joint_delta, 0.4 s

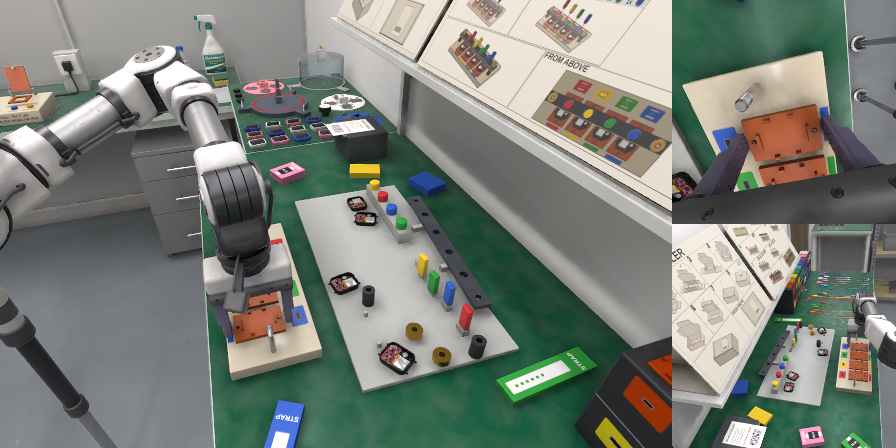R joints -41 105 89 125 77 83 7, 602 -145 32, 0 1 -100, -100 1 0, 79. Torso joints 572. Base. Camera 601 -566 506, 23 77 -59, 95 -30 -2

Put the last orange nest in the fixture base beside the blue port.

R497515475492476515506500
